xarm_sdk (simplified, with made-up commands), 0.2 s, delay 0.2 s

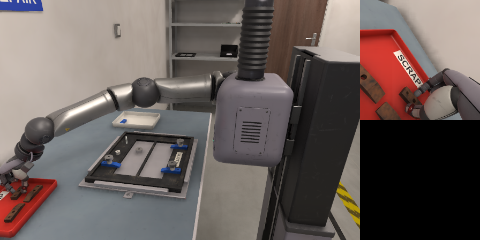R 659 125 10, 0 0 -100, 98 19 0, 9, tips 13 24 104, 13 53 105, 6 38 52, -9 36 47. Base. Camera 124 589 458, 15 -91 -40, -99 -16 0
arm.set_servo_cartesian([658.6, 125.2, 9.8, -179.8, 0.2, 101.2])
arm.set_gripper_position(97)
arm.move_thumb(12.9, 23.7, 104.4)
arm.move_index(13.0, 52.9, 105.2)
arm.move_middle(5.8, 38.0, 52.3)
arm.move_ring(-8.6, 36.1, 47.1)
base.move(0.0, 0.0, 0.0)

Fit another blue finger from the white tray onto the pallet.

arm.set_servo_cartesian([658.6, 125.3, 29.3, -179.8, 0.2, 101.2])
arm.set_gripper_position(155)
arm.move_thumb(12.8, 20.1, 104.4)
arm.move_index(13.0, 57.4, 105.2)
arm.move_middle(5.3, 37.3, 58.4)
arm.move_ring(-8.5, 34.5, 52.8)
